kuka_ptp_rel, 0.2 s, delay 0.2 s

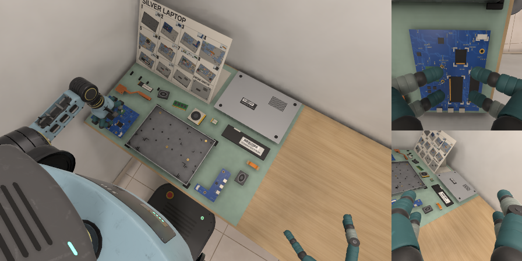R joints -33 14 67 132 -71 92 -166, 296 -362 334, 68 64 -35, 73 -61 31, 112, tips 19 -66 131, 19 66 131, -19 66 131, -19 -66 131. L joints -32 37 18 114 45 -88 1, 283 406 49, 1 -7 -100, -100 0 -1, 31, tips 19 24 109, 19 -24 109, -19 -24 109, -19 24 109. Torso joints 810. Base. Camera 191 -127 916, 25 22 -94, 55 -83 -5

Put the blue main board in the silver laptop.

L: PTP_REL {A1 -0.09, A2 -0.02, A3 0.04, A4 0.02, A5 0.00, A6 0.04, A7 -0.02}
